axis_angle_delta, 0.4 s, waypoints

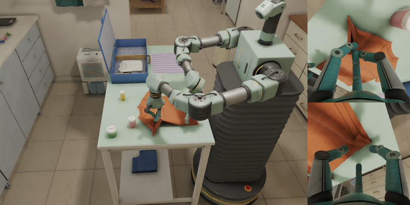R 372 128 894, 0 0 -100, -44 90 0, 59, tips 0 -38 147, 33 19 147, -33 19 147. L 567 124 908, 0 0 -100, 100 -4 0, 7, tips 0 2 142, 21 2 149, 10 -3 134. Base. Camera 601 1084 1855, -2 -75 -66, -100 3 -1

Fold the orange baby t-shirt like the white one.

right position: -0.1 -0.1 0.0; rotation: 0.17 -0.08 0.98 0.3; thumb: 0.0 0.0 0.0; index: 0.0 0.0 0.0; middle: 0.0 0.0 0.1
left position: -0.1 -0.9 0.9; rotation: -0.26 -0.29 -0.92 1.0; gripper: 0.1; thumb: 0.0 0.4 0.5; index: -1.3 -0.7 -0.2; middle: -2.0 -0.3 1.3
base: 0.0 0.0 0.0
